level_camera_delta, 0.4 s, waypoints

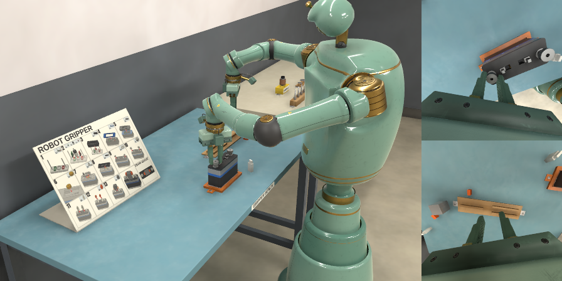R 87 664 1809, 0 100 1, -16 1 -99, 32. L 4 731 1448, 0 100 0, 94 0 35, 24. Base. Camera 845, -1 41 91, 100 2 0

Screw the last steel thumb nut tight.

R500500500 L499500499500403500514 B500500500
